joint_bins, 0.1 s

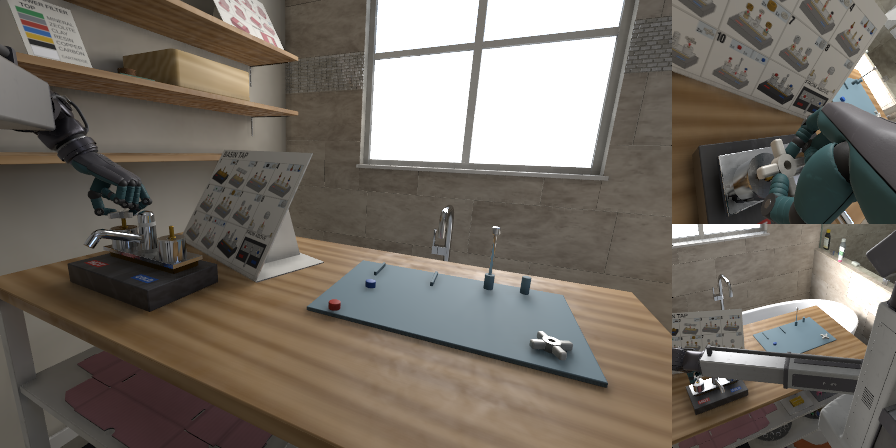R joints -59 89 278 -34 -97 98, 523 587 122, -5 -1 -100, 75 -66 -3, 2, tips 18 31 104, 18 64 105, 7 33 70, -8 29 64, -17 31 56. Torso joints 705. Base. Camera 201 -141 273, 83 52 -22, 54 -84 3

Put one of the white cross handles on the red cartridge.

128 128 128 128 128 128 0 128 128 128 128 128 128 128 128 128 128 128 128 128 128 128 128 128 128 128
